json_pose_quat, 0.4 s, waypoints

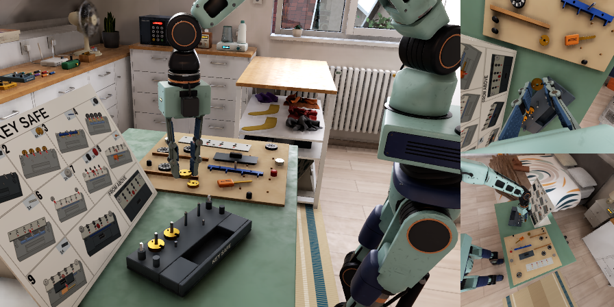R 482 330 116, 0 0 -100, -72 -70 0, 28. Base. Camera 120 995 476, 33 -86 -40, -92 -38 5
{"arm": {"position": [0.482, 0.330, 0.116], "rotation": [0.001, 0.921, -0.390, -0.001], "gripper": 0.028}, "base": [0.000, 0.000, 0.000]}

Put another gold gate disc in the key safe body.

{"arm": {"position": [0.446, 0.357, 0.115], "rotation": [0.000, 0.760, -0.650, -0.001], "gripper": 0.019}}
